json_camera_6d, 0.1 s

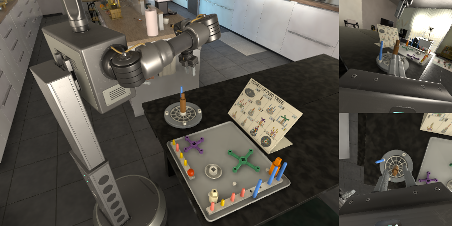R 128 -246 1273, 21 63 74, 71 42 -56, 38. L -148 -213 1470, 88 26 -39, -47 58 -66, 0. Base. Camera 1753, -5 -77 -64
{"right": {"position": [0.128, -0.246, 1.273], "rotation": [0.670, -0.649, 0.360, 0.712, 0.421, -0.562], "gripper": 0.038}, "left": {"position": [-0.148, -0.213, 1.470], "rotation": [-0.056, -0.768, -0.638, -0.468, 0.585, -0.663], "gripper": 0.000}, "base": [0.000, 0.000, 0.000]}

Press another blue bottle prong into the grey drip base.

{"right": {"position": [0.162, -0.212, 1.229], "rotation": [0.704, -0.614, 0.357, 0.680, 0.440, -0.586], "gripper": 0.038}, "left": {"position": [-0.147, -0.213, 1.470], "rotation": [-0.054, -0.769, -0.637, -0.468, 0.583, -0.664], "gripper": 0.000}, "base": [0.000, 0.000, 0.000]}
